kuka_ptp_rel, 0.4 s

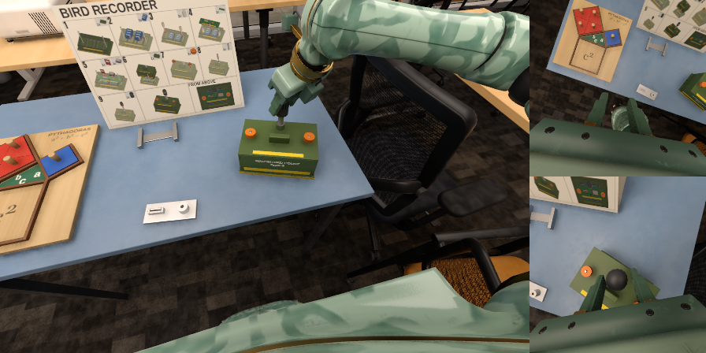R joints 98 45 -84 111 100 -90 -111, 552 -149 151, 37 19 -91, 44 -90 0, 44. L joints 156 75 -98 129 163 -137 -66, 365 333 357, 34 6 -94, 12 -99 -2, 34. Torso joints 251. Base. Camera 171 -16 471, 53 -13 -84, -23 -97 0

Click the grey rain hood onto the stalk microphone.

R: PTP_REL {A1 5.21, A2 -0.45, A3 1.23, A4 -0.77, A5 6.99, A6 -4.15, A7 1.02}
